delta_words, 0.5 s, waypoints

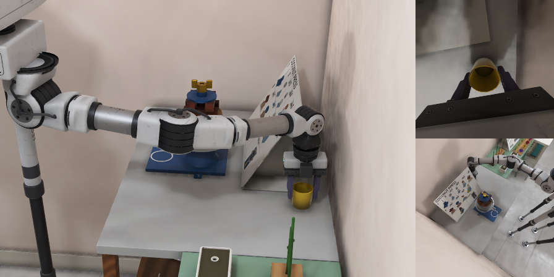R 273 923 1427, 2 100 1, 100 -2 -3, 57. Base. Camera 961, 1 47 88, 100 -2 0

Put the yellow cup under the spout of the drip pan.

R left 5 up 27 near 8 close 10 B500500500
